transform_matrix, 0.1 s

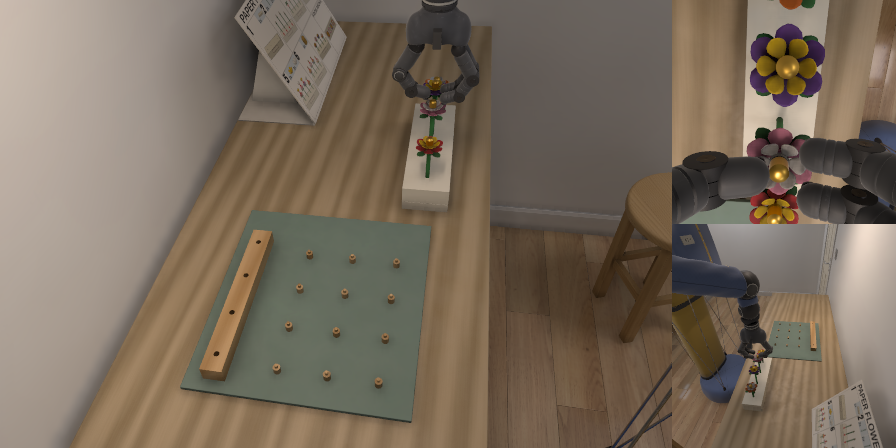R 654 -359 188, -3 3 -100, -97 -23 2, 17, tips 0 -21 158, 15 18 160, -15 19 161. Base. Camera 427 575 817, 31 -63 -71, -92 -38 -6
matrix: 0.225 -0.974 -0.028 0.654 -0.974 -0.226 0.028 -0.359 -0.034 0.021 -0.999 0.188; gripper: 0.017; thumb: 0.000 -0.021 0.158; index: 0.015 0.018 0.160; middle: -0.015 0.019 0.161
base: 0.000 0.000 0.000

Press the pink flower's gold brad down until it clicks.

matrix: 0.225 -0.974 -0.015 0.644 -0.974 -0.226 0.012 -0.358 -0.015 0.012 -1.000 0.190; thumb: 0.000 -0.020 0.158; index: 0.015 0.019 0.160
